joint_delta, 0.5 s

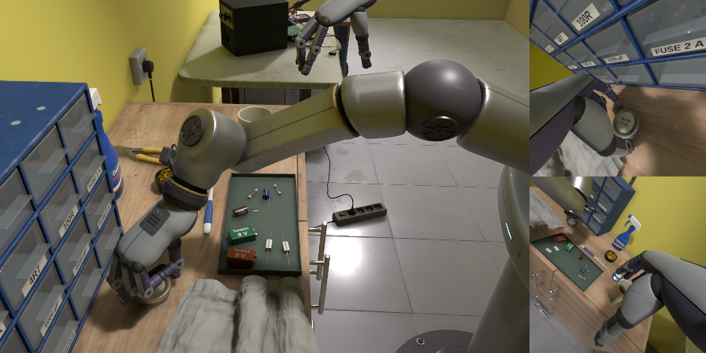R joints -36 25 102 -37 32 31, 517 0 239, 0 0 -100, 88 47 0, 106, tips 16 -12 136, 28 115 137, 6 116 138, -18 116 134. L joints 8 56 66 -71 52 96, 700 452 30, 1 2 -100, -45 -89 -3, 38, tips 17 -10 137, 26 -92 138, 5 -36 99, -11 -30 88. Camera 394 842 565, 25 -78 -58, -95 -30 0

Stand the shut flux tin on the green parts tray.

L503505505491494512494t500494500i500505500m500500499r500499499
